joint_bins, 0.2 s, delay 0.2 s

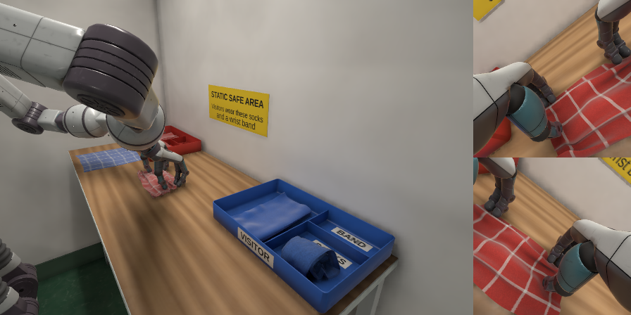R joints 79 41 -112 109 22 -58 93, 594 -93 21, 0 1 -100, 100 10 0, 30, tips 21 32 153, 29 82 155, 6 82 155. L joints 33 35 -52 107 15 -70 50, 605 90 21, 0 0 -100, -99 11 0, 43, tips 21 -26 153, 30 -89 154, 6 -89 154. Torso joints 570. Base. Camera 262 -967 477, 56 75 -36, 80 -59 1

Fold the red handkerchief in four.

127 128 128 129 127 127 128 34 128 130 128 128 125 128 128 125 128 127 129 128 129 128 128 128 68 128 126 128 128 130 128 128 130 128 128 128 128 128
